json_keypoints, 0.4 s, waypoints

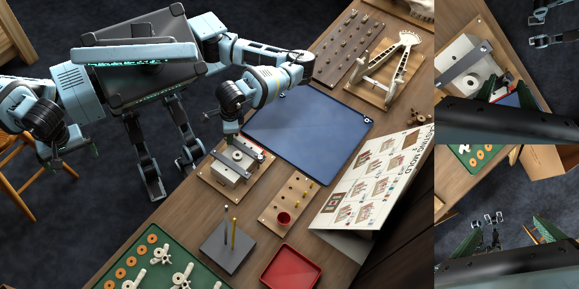R 380 -323 279, 0 0 -100, 0 -100 0, 110. L 407 154 109, 0 -1 -100, -92 39 0, 46. Base. Camera 1021 -187 1201, -47 22 -85, 45 89 -1
{"right": {"points": [380.3, -322.5, 398.8, 380.4, -257.5, 278.8, 380.4, -387.5, 278.9]}, "left": {"points": [406.9, 154.7, 228.9, 376.4, 166.8, 108.9, 436.9, 141.0, 108.9]}, "base": [0.0, 0.0, 0.000]}

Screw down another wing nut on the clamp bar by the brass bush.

{"left": {"points": [390.7, 142.8, 237.3, 360.2, 154.8, 117.3, 420.7, 129.2, 117.3]}, "base": [-0.1, 0.1, 0.000]}
